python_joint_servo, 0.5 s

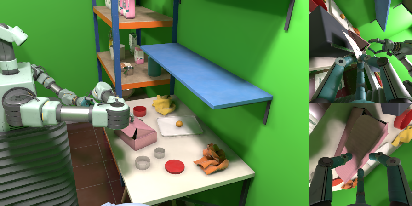R joints 87 29 -94 122 -157 99 -127, 515 -56 133, 52 13 -84, 82 20 54, 47, tips 0 -31 146, 28 16 146, -27 16 146. L joints 25 73 -68 119 -126 -28 12, 422 197 104, 60 -80 -3, 2 -2 100, 0, tips 0 9 146, 6 -3 146, -6 -3 146. Torso joints 365. Base. Camera 133 -1230 846, 38 81 -44, 91 -42 1
right.servo_j([1.521, 0.500, -1.633, 2.127, -2.747, 1.721, -2.217])
right.gripper.move(0.047)
right.move_thumb(0.000, -0.031, 0.146)
right.move_index(0.028, 0.016, 0.146)
right.move_middle(-0.027, 0.016, 0.146)
left.servo_j([0.431, 1.273, -1.183, 2.071, -2.193, -0.490, 0.212])
left.gripper.move(0.000)
left.move_thumb(0.000, 0.009, 0.146)
left.move_index(0.006, -0.003, 0.146)
left.move_middle(-0.006, -0.003, 0.146)
torso.move(0.365)
base.move(0.000, 0.000, 0.000)

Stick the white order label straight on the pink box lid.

right.servo_j([1.479, 0.499, -1.670, 2.126, -2.843, 1.690, -2.178])
right.move_thumb(0.000, -0.031, 0.147)
left.servo_j([0.432, 1.272, -1.183, 2.071, -2.193, -0.490, 0.212])
left.move_thumb(0.000, 0.001, 0.142)
left.move_index(-0.003, 0.002, 0.140)
left.move_middle(0.004, 0.002, 0.139)
